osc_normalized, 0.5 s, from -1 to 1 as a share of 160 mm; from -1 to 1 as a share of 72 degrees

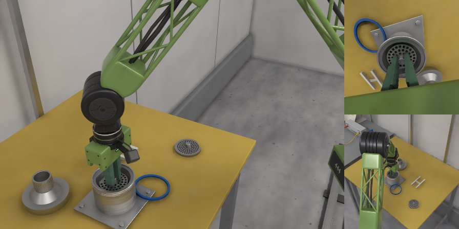R 822 78 70, 0 0 -100, 49 87 0, 15. Camera 694 715 692, -2 -83 -55, -100 2 1

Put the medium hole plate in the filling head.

[-0.001, 0.000, -0.111, 0.000, 0.000, 0.000, 1.00]
